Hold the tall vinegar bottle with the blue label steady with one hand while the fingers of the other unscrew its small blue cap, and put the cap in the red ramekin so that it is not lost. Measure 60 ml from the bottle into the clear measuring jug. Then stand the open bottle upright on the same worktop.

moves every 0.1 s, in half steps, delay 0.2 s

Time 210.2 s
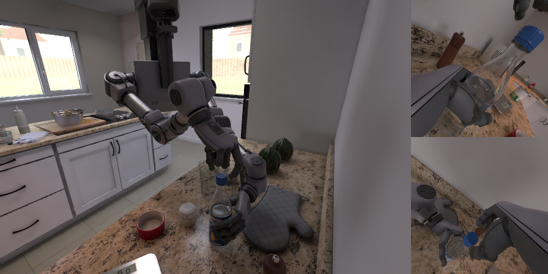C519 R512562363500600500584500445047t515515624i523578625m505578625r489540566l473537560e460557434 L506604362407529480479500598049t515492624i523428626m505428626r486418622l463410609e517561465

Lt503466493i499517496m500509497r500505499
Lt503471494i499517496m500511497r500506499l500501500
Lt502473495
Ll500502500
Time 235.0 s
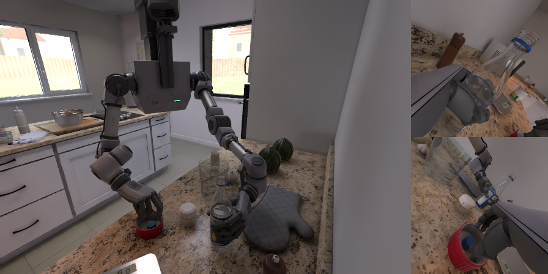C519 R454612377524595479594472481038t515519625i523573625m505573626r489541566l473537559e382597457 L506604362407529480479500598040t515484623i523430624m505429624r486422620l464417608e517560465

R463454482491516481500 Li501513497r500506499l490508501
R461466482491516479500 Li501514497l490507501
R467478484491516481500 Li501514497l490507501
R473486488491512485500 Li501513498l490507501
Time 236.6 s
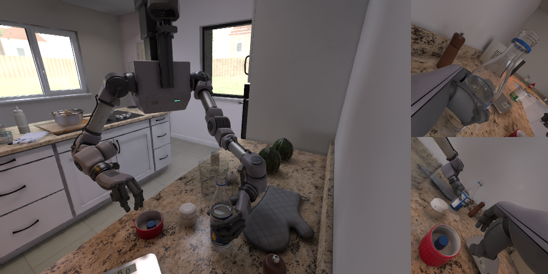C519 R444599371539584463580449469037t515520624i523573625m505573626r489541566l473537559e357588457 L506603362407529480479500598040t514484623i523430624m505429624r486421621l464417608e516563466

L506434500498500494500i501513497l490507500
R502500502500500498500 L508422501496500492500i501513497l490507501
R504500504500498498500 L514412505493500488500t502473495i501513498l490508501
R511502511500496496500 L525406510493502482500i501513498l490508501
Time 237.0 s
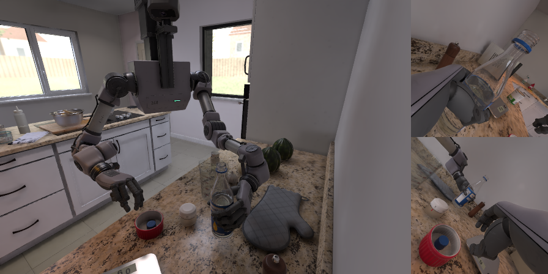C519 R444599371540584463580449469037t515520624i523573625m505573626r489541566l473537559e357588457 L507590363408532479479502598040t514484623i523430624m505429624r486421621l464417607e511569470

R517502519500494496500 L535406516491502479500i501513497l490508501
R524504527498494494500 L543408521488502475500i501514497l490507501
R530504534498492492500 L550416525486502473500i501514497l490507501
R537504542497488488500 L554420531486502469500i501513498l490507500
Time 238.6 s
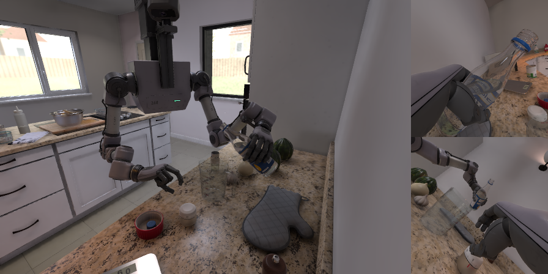C519 R474602405576562479563423502037t515520624i523573625m505573626r489541566l473537559e377599479 L538575403458580458504548588040t515484623i523430624m505429624r486422621l465418607e520590500

R519504519497488490500 L508552507493500476500i501514497l490506501
R515504515498490492500 L506542502493500480500i501514497l490506501
R511502511498492494500 L504536498495500482500i501514497l490507501
R508502507500496496500 L502524498495500486500i501514497m501511495l490507500
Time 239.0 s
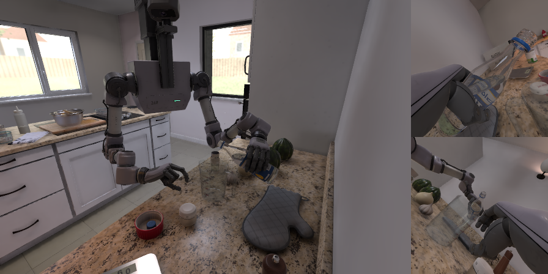C519 R478603410581556484557419509037t515520624i523573625m505573626r489541566l473537559e380599480 L541587405472583452513553584040t515484623i523430624m505429624r486422621l464418608e516594507

R506502506500496496500 L502512498498500492500i501514497l490506500
L502504500500500496500i501513498l490506500
L502500500i501513498r500506498l490507501
Li501514497l490507501
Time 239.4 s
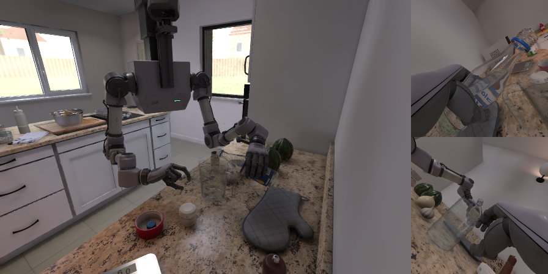C519 R480604412583553486555417511037t515520624i523573625m505573626r489541566l473537559e381599480 L541591405477583450516554582040t516484623i523430624m505429624r486422621l465418607e513595508

Lt500472495i501514497l490507501
Li501514497r500506499l490506501
Li501514497r500506499l490506500
L502496500498500498500i501514497r500506499l490506500
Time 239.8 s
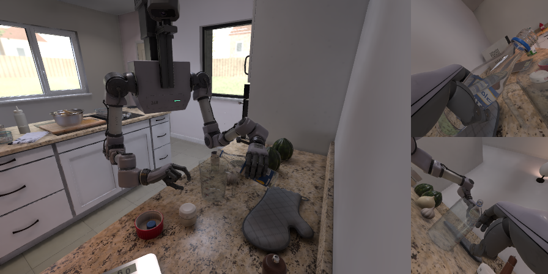C519 R480604412583554486555417511037t515520624i523573625m505573626r489541566l473537559e380599480 L541591405477583450516554583040t516484623i523430624m505429624r486422620l465418608e513595508

L504494500498500494500i501514497r500506499l490506500
L504492502495500488500i501513497r500506499l490507501
L506490500493500482500i501513497r500506499l490507501
L506488500493500480500i501513498r500506499l490507501
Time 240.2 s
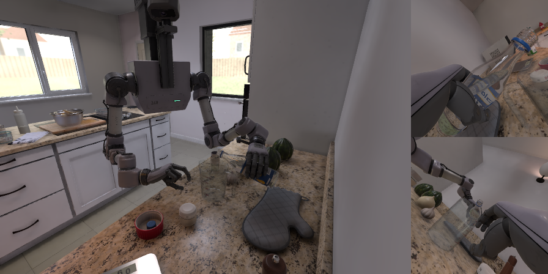C519 R480604412583554486555417511037t515520624i523573625m505573626r489541566l473537559e380599480 L542591405481583448518555581040t516484623i523430624m505429624r486422620l465418607e513595509

L504488500493500482500t499472495i501513498l490506501
L504488500493500484500i501513498l490506501
L502490500495500486500i501514497l490506500
L502490498495500488500t502468492i499518495m500510498r500504501l501507502
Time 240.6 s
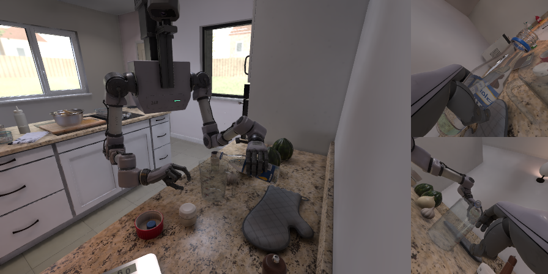C519 R480604412583554486555417511037t515520624i523573625m505573626r489541566l473537559e380599480 L543589404491582443525557578040t515484623i523429625m505429624r486422621l465418608e511595509

L502492498498500492500
L502494500
L500496500500500498500t502469493i499517496r500505499l500504501
L500496500
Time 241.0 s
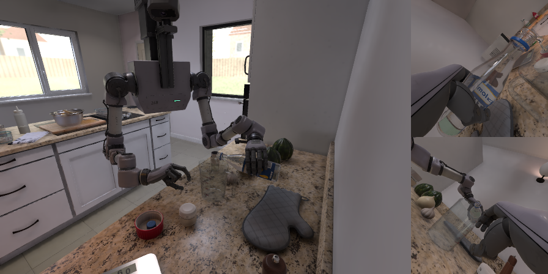C519 R480604412583554486555417511037t515520624i523573625m505573626r489541566l473537559e380599480 L544588404496581442528557577039t516484623i523430624m505429625r486422622l465418609e510595508

Ll500502500
hold
hold
hold
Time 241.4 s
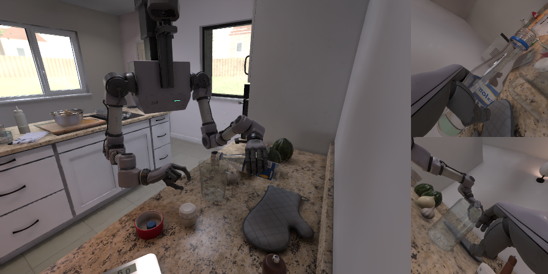C519 R480604412583554486555417511037t515520624i523573625m505573626r489541566l473537559e380599480 L544588404496581441529557577039t516484623i523430624m505429625r486422622l465418609e510595508

Ll501504501
hold
hold
Ll500502500
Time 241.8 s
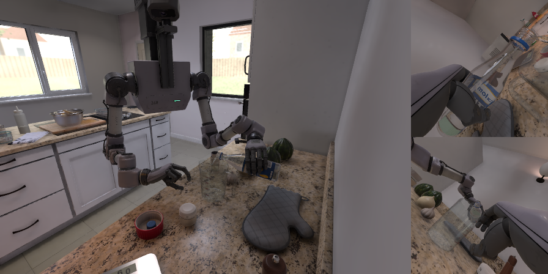C519 R480604412583554486555417511037t515520624i523573625m505573626r489541566l473537559e380599480 L544588404496581441529557577039t516484623i523430624m505429625r486422622l465418609e510595508

hold
hold
hold
hold
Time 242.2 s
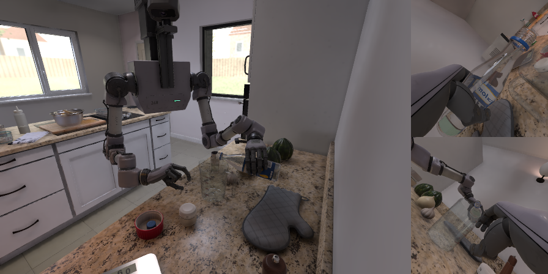C519 R480604412583554486555417511037t515520624i523573625m505573626r489541566l473537559e380599480 L544588404496581441529557577039t516484623i523430624m505429625r486422622l465418609e510595508

Ll501504501
hold
hold
Lt501468493l500502500
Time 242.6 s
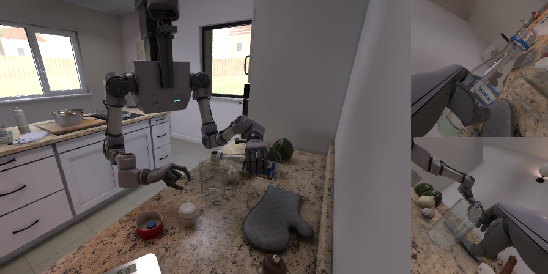C519 R480604412583554486555417511037t515520624i523573625m505573626r489541566l473537559e380599480 L544588404496581441529557577039t516484623i523430624m505429625r486422622l465418609e510595508

hold
hold
hold
hold
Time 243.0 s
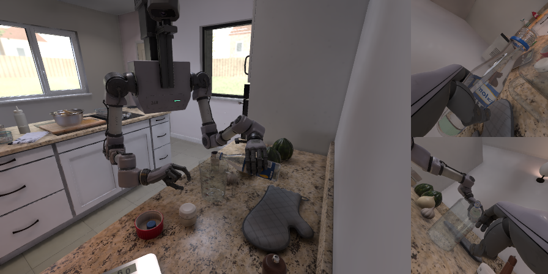C519 R480604412583554486555417511037t515520624i523573625m505573626r489541566l473537559e380599480 L544588404496581441529557577039t516484623i523430624m505429625r486422622l465418609e510595508

hold
hold
hold
hold
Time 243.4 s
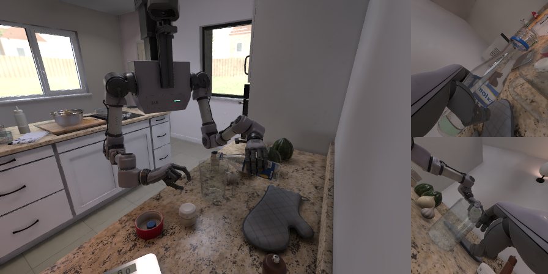C519 R480604412583554486555417511037t515520624i523573625m505573626r489541566l473537559e380599480 L544588404496581441529557577039t516484623i523430624m505429625r486422622l465418609e510595508

hold
L502496500498500496500
L502494500498500494500
hold
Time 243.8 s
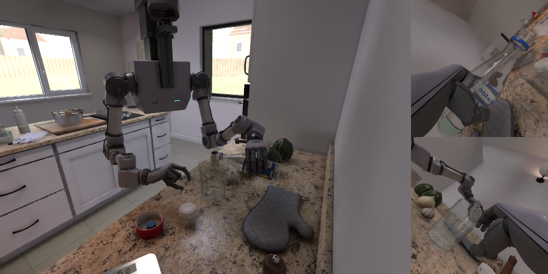C519 R480604412583554486555417511037t515520624i523573625m505573626r489541566l473537559e380599480 L544587404497581441529557577039t516484623i523430624m505429625r486422622l465418609e510595508

L500494500500500496500
L500496500500500498500
hold
hold
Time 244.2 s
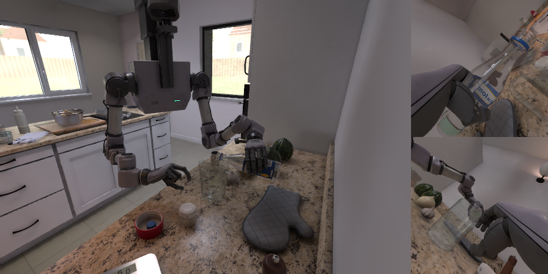C519 R480604412583554486555417511037t515520624i523573625m505573626r489541566l473537559e380599480 L544587404499580440531557576039t516484623i523430624m505429625r486422622l465418609e509595508

hold
hold
hold
hold
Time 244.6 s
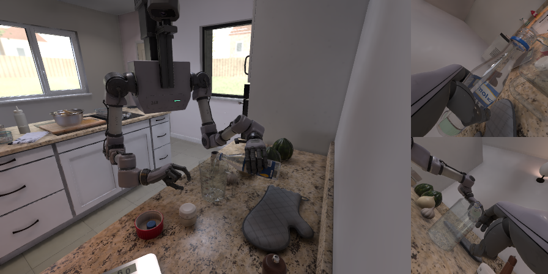C519 R480604412583554486555417511037t515520624i523573625m505573626r489541566l473537559e380599480 L544587404499580440530557576039t516484623i523430624m505429625r486422622l465418609e509595508

Ll501503501
hold
hold
L500498500502500502500l501501500
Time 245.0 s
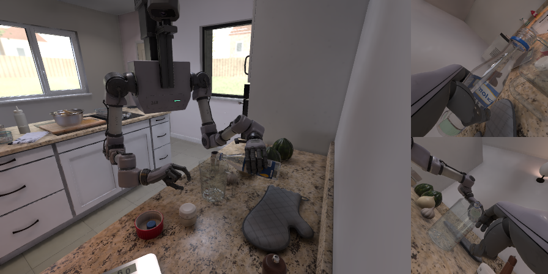C519 R480604412583554486555417511037t515520624i523573625m505573626r489541566l473537559e380599480 L544587404499580440530557576039t516484623i523430624m505429625r486422622l465418610e509595508

L500504500505500512500
L500510502507500520500
L498512502509500521500
L496510502509500519500l501503500
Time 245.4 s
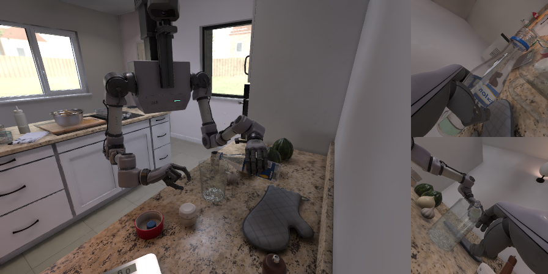C519 R480604412583554486555417511037t515520624i523573625m505573626r489541566l473537559e380599480 L543588404492582443526557578039t516484623i523430624m505429625r486422622l464417609e511595509

L496506500507500516500
L498504500507500512500
Ll502504501
hold
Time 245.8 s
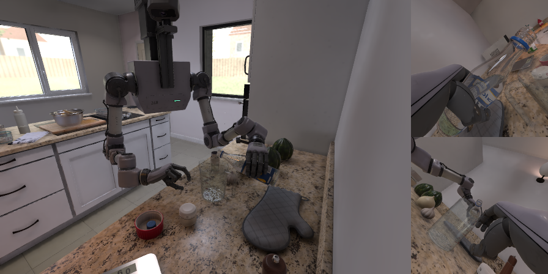C519 R480604412583554486555417511037t515520624i523573625m505573626r489541566l473537559e380599480 L542591405482583448519555581039t516484623i523430624m505429625r486422622l465418609e513595509

hold
Ll501502500
hold
hold
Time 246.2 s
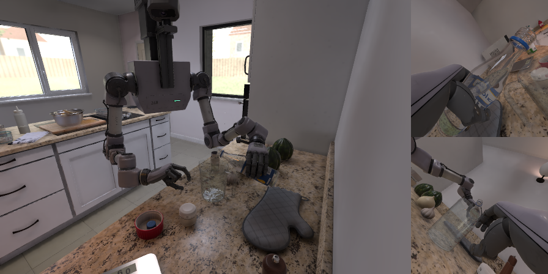C519 R480604412583554486555417511037t515520624i523573625m505573626r489541566l473537559e380599480 L542591405481583448519555581039t516484623i523430624m505429625r486422622l465418609e513595509

hold
Ll502503501
hold
hold
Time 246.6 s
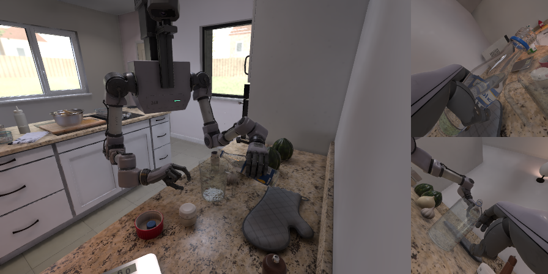C519 R480604412583554486555417511037t515520624i523573625m505573626r489541566l473537559e380599480 L542591405481583448519555581039t516484623i523430624m505429625r486422622l464418609e513595509

Ll501501500
hold
hold
Ll502502500
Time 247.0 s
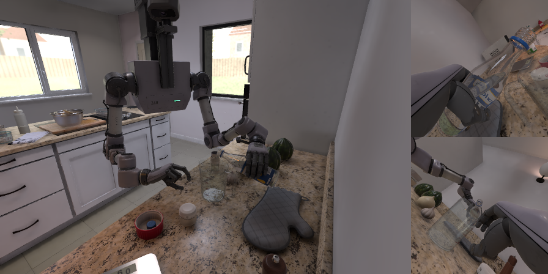C519 R480604412583554486555417511037t515520624i523573625m505573626r489541566l473537559e380599480 L542591405481583448519555581039t516484623i523430624m505429625r486422622l464417609e513595509

hold
Ll502503500
hold
Ll502503501
